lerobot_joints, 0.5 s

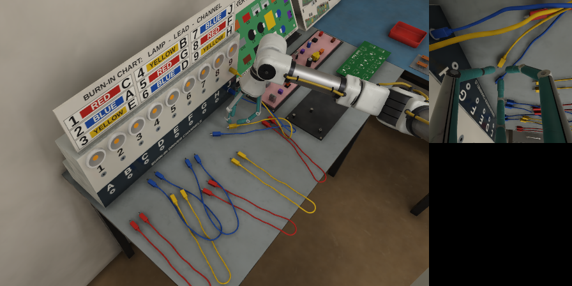R joints 34 48 -30 90 62 -83 -114, 627 -385 56, 23 22 -95, -69 72 0, 25, tips 0 -19 199, 16 9 199, -16 10 199. Torso joints 452. Base. Camera 266 264 957, 32 -48 -82, -82 -57 1
{"j1.pos": 33.7, "j2.pos": 47.9, "j3.pos": -30.0, "j4.pos": 90.0, "j5.pos": 62.4, "j6.pos": -82.9, "j7.pos": -113.6, "grip.pos": 14, "thumb_x.pos": 0.0, "thumb_y.pos": -19.4, "thumb_z.pos": 199.3, "index_x.pos": 16.4, "index_y.pos": 9.2, "index_z.pos": 199.1, "middle_x.pos": -15.8, "middle_y.pos": 9.8, "middle_z.pos": 199.0, "t1.pos": 452.4, "forward.pos": 0.0, "left.pos": 0.0, "turn_left.pos": 0.0}

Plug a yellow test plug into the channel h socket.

{"j1.pos": 33.0, "j2.pos": 47.0, "j3.pos": -30.9, "j4.pos": 86.9, "j5.pos": 62.4, "j6.pos": -80.5, "j7.pos": -117.7, "grip.pos": 14, "thumb_x.pos": 0.0, "thumb_y.pos": -19.4, "thumb_z.pos": 199.3, "index_x.pos": 16.5, "index_y.pos": 9.2, "index_z.pos": 199.0, "middle_x.pos": -15.3, "middle_y.pos": 10.2, "middle_z.pos": 198.9, "t1.pos": 452.4, "forward.pos": 0.0, "left.pos": 0.0, "turn_left.pos": 0.0}
